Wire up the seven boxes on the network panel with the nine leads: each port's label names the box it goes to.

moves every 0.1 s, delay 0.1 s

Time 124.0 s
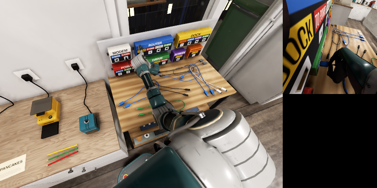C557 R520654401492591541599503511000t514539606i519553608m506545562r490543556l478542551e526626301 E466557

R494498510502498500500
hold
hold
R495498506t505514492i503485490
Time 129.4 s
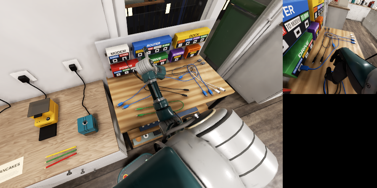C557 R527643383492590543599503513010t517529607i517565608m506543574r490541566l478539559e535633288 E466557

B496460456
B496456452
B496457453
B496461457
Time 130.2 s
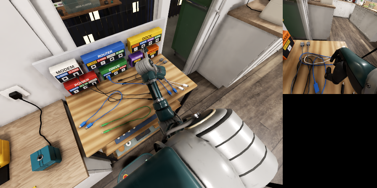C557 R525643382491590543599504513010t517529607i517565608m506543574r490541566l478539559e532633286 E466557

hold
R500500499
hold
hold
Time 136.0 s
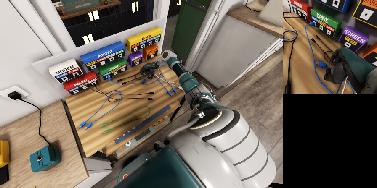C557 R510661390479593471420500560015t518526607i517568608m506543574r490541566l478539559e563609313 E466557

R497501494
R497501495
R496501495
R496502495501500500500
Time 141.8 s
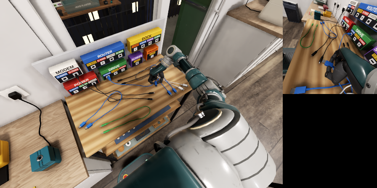C557 R526655368504594466401499484005t518532607i518559608m506545563r490543556l478541551e569603315 E466557

R509510490500483500500
R506513492500485500500
R502515495500491500500
R501515497500496500500
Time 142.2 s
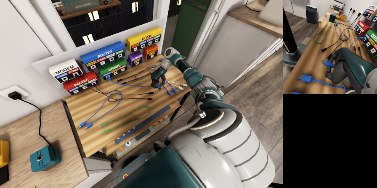C557 R530660365512594468408498461005t518532607i518559608m506545563r490543556l478541551e566603317 E466557

R500509497
hold
hold
R500499499
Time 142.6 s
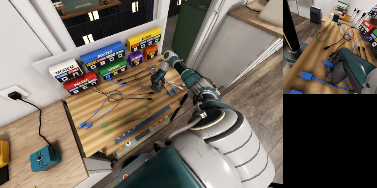C557 R530664364513594468409498459005t518532607i518559608m506545563r490543556l478541551e565603317 E466557

hold
hold
R500501498
R500504498
R500505498
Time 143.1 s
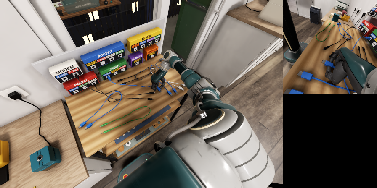C557 R530665364513594468409498459005t518532607i518559608m506545563r490543556l478541551e564604317 E466557

R499504499
R499504499
R500504498
R500504498
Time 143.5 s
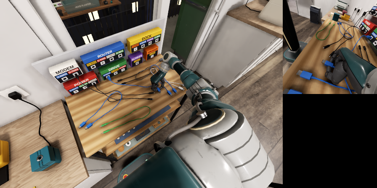C557 R530667365513594468409498459005t518532607i518559608m506545563r490543556l478541551e563604317 E466557

R500503498
R500499498
hold
hold
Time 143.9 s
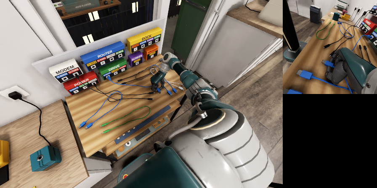C557 R530667365513594468409498459005t518532607i518559608m506545563r490543556l478541551e563604317 E466557

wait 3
Rt500507497i501493497
Rt500501500i500499500
Rt500499500i500501500
Rt500498500i500502500
Rt500497500i500502499
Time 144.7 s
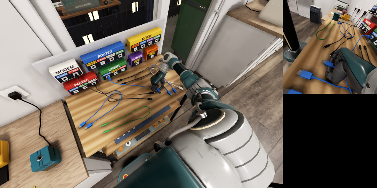C557 R530667364513594468409498459007t518532607i518560609m506545563r490543556l478541551e563604317 E466557

Rt500497500i500502500
Rt499493500i499508500m500499503r500499502l500499502
Rt499491500i499511500m500498507r500499504l501497503
Rt499494499m500498507r500497505l500498505
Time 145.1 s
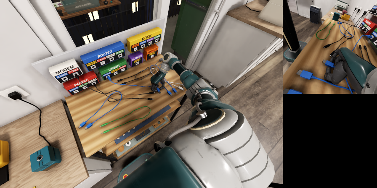C557 R530667364513594468409498459015t518525607i517566608m506544564r490542557l478541552e563604317 E466557

Rm500500506r500499506
Rt499500500m500500505l501500503
Rr500501503l501500502
Rm500500502r500500502
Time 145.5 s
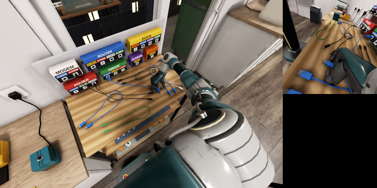C557 R530667364513594468409498459022t517521606i517573608m506543573r490540564l479539557e563604317 E466557

Rr500500502l500500502
hold
hold
R500496499
R499488501
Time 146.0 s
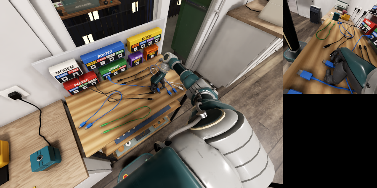C557 R530667364513594468409498459022t516521607i517573608m506543574r490541566l479539559e563604317 E466557

R497483504
R496485508
R495490509
R495495507
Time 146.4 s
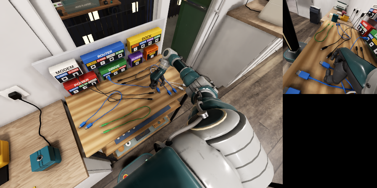C557 R529661368513594468409498459022t516521607i517573608m506543574r490541566l479539559e562602320 E466557

R497498504
R499499501
R499499499
hold
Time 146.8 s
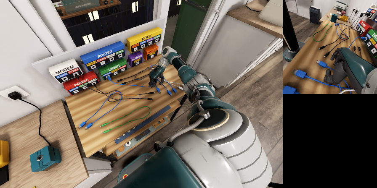C557 R528661370513594468409498459022t516521607i517573608m506543574r490541566l479539559e560601321 E466557

hold
R500489498
R500478498
R500469499
R499465499e514485504
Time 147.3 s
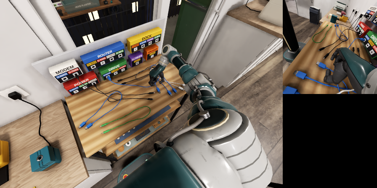C557 R528656369513594468409498459022t516521607i517573608m506543574r490541566l479539559e562600321 E466557

R499469499e515481506
R500477499e510484505
R500488498
hold
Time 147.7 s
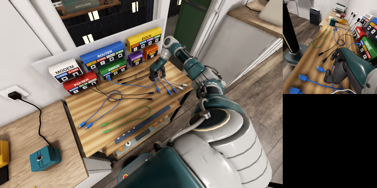C557 R528643370513594468409498459022t516521607i517573608m506543574r490541566l479539559e568594322 E466557

hold
hold
B500498500
B500494500
B500487500
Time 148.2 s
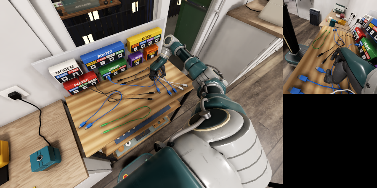C557 R528643370513594468409498459022t516521607i517573608m506543574r490541566l479539559e569594323 E466557

B500480500
B501473500
B501468500
B501463500
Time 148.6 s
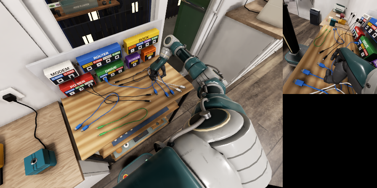C557 R528643370513594468409498459022t516521607i517573608m506543574r490541566l479539559e570594324 E466557

B500460501
B501457501
B501455500
B501453500
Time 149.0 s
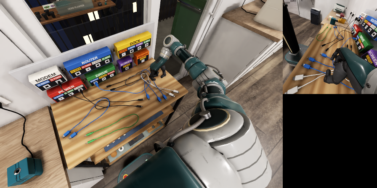C557 R528643370513594468409498459022t516521607i517573608m506543574r490541566l479539559e570594324 E466557

B501454500
B501455501
B501457501
B500460501
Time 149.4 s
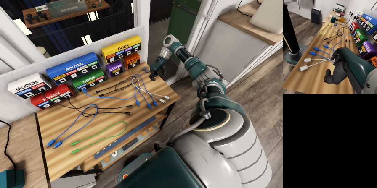C557 R528643370512594468409498459022t516521607i517573608m506543574r490541566l479539559e570594323 E466557

B500464500
B500469500
B501475500
B501481500
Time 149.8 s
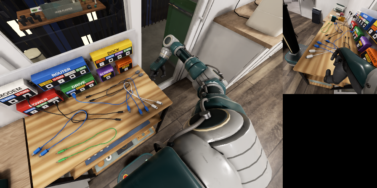C557 R527643369512594468409498459022t516521607i517573608m506543574r490541566l479539559e569594322 E466557

B500487500
B500494500
hold
hold
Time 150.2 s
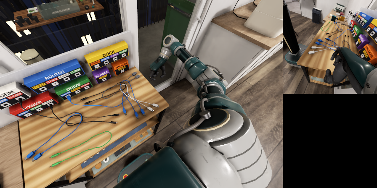C557 R527643369512594468409498459022t516521607i517573608m506543574r490541566l479539559e568594322 E466557

hold
hold
hold
E512500
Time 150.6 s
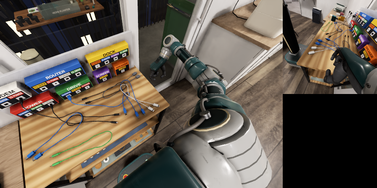C557 R528643370513594468409498459022t516521607i517573608m506543574r490541566l479539559e568594322 E466557

E538500
E571500
E600500
E615500
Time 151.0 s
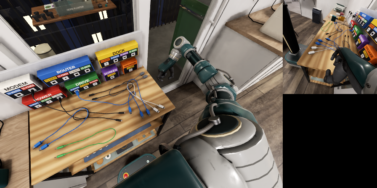C557 R552643362506594466403498477022t516521607i517573608m506543574r490541566l479539559e583594308 E476557

E612500
E591500
E557500
hold
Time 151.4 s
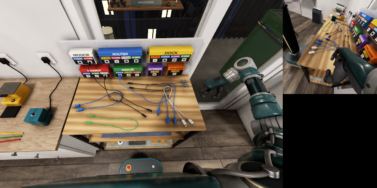C557 R603643326491594467402498522022t516521607i517573608m506543574r490541566l479539559e607594263 E502557

hold
hold
hold
hold
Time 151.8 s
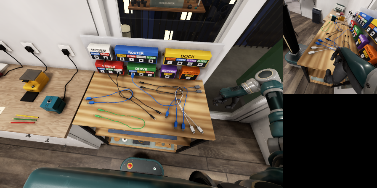C557 R608643319489594467404498528022t516521607i517573608m506543574r490541566l479539559e608594257 E506557

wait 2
Rt501498504i499503505
Rt501490513i497513514
Rt501478517i498525516
Rt500471511i500527508
Rt499478503i501516501
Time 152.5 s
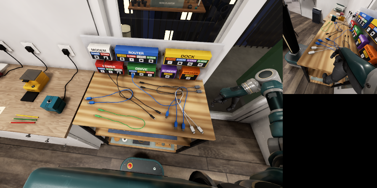C557 R608643319489594467404498528050t518505623i514595625m506543574r490541566l479539559e608594257 E506557

Rt498489499i501506499
Rt498496499
hold
R498499500t499506501i500497501
R498498507500502500500t500511501i500492501
R498498514500504500500t500511501i500489501
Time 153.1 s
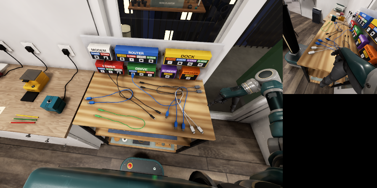C557 R608643320489594467404498528067t515492624i515603625m506543574r490541566l479539559e608594258 E506557

R498498517500509500500t500512500i500488500
R499498517499514499500t500512500i500488500
R499498516499517499500t500512500i500487500
R498499516500518500500t500513500i500487500
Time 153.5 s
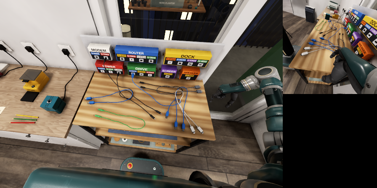C557 R608643327484594469410499543043t515507624i515587625m506543574r490541566l479539559e606594261 E506557

R498499516500518500500t500511500i500488500
R499498516499518499500t500509500i500488500
R499498516499518499500t500509500i500495500
R498499516500518500500t500504500i500495500
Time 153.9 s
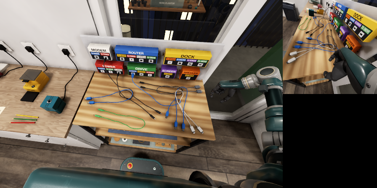C557 R608642335476593473425500566022t515520625i515571625m506543574r490541566l479539559e606595261 E506557

R498500516500519500500t500503500
R499499516500519499500
R499499516500518499500t501508498i501492498m500500499r500500499l500500499
R499500516499518500500t500502500i500498500m500500501r500499500l501500500
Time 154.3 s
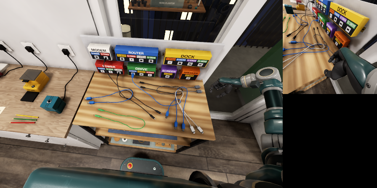C557 R608642342470593479443500582017t515524625i516568625m506543574r490541566l479539559e606596259 E506557

R498500516499518500500t500508498i500493498m500500499r500500499l500500499
R498501516500518500500t499498501i499503501m500500501r500500501l500500501
R498502515500518500500
R498502515500519500500
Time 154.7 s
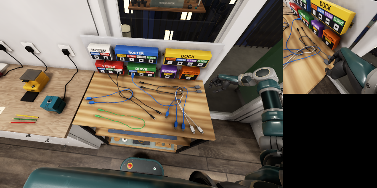C557 R608643351465593488471501596010t515529624i515564625m507543574r490540566l478539559e605599257 E506557

R498503515500518500500
R499505514500517500500i500501500
R499508513499514499500e498502503
R499511511499510499500e496502505
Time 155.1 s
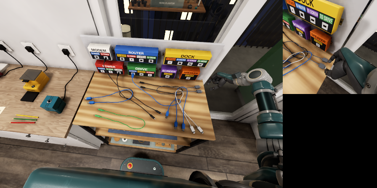C557 R607645358463593497497502600014t515527625i515567625m506543574r490540566l478539560e604601257 E506557

R499513507500506500500e494504506
R498514503
R498512500
R499507499
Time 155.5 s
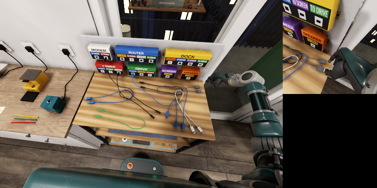C557 R607651361463593499504503600014t515527625i515567625m506543574r490540566l478539560e602602259 E506557

hold
R499500499
hold
hold
hold
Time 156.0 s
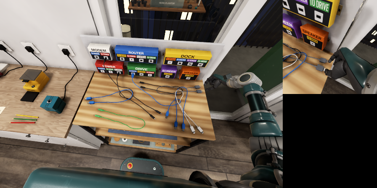C557 R608653361463593499504502600014t515527625i515567625m506543574r490540566l478539560e601603259 E506557

hold
R498499498
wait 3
R492501497501498500500
R486503495502497500500
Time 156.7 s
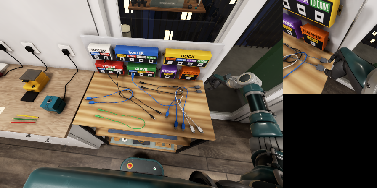C557 R607653361463593499504502600014t515527625i515567625m506543574r490540566l478539560e601603258 E506557

R484504494502497500500
R486503495
R491502497501499500500
hold
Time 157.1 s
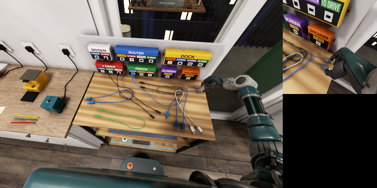C557 R601655359463593500500500600014t515527625i515567625m506543574r490540566l478539560e601605255 E506557

hold
hold
R499500499
R499502499
R499503499
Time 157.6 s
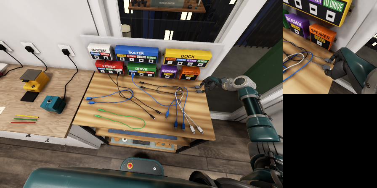C557 R601655359463593500500500600014t515527625i515567625m506543574r490540566l478539560e600605255 E506557

R499504499
R499504499
R499504499
R499503499
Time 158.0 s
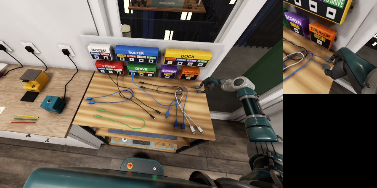C557 R601657359463593500500500600014t515527625i515567625m506543574r490540566l478539560e600606256 E506557

R499503499
R499504499
R499504499
R499504499
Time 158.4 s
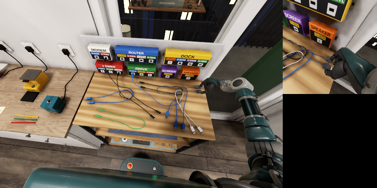C557 R601659359463593500500500600014t515527625i515567625m506543574r490540566l478539560e599607256 E506557

R499504499
R499504499
R499503499
R499502499
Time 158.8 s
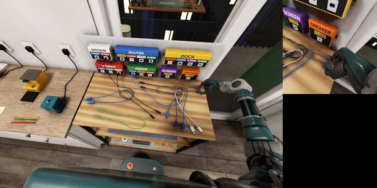C557 R601661359463593500500500600014t515527625i515567625m506543574r490540566l478539560e598607257 E506557

R499502499
R499502499
R499502499
R499502499500500500500
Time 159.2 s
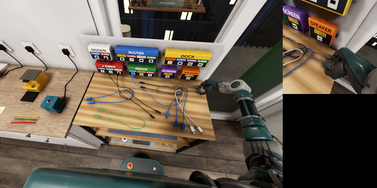C557 R601663359463593500500500600014t515527625i515567625m506543574r490540566l478539560e598608257 E506557

R499499499
R498499499
hold
hold
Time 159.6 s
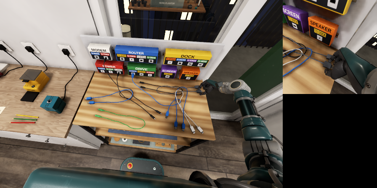C557 R601663359463593500500500600014t515527625i515567625m506543574r490540566l478539560e598608257 E506557

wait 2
Rt500503500i500498500
Rt500505500i500495500
Rt500502500i500497500
Rt500506499i500495499m500500499r500500499l500500499
Rt501511497i501490497m500500497r500500497l501500498
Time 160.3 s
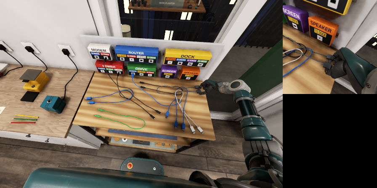C557 R601663359463593500500500600010t515529625i515565626m506543574r490540566l478539560e598608257 E506557

Rt501516495i502486495l501500497
Rt501512496i502489496m500500497r500500497
Rt500506498i501494498m500500497r500500497l501501497
Rm500500497r500500497
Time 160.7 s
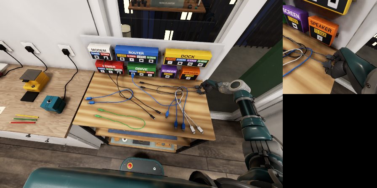C557 R601663359463593500500500600008t515531624i515564625m507543570r490540562l479539556e598608257 E506557

Rm500500497r500500497l500500498
Rm500500497r500500497l500500498
R499498499
R498491496m500500497r500501498l500501498
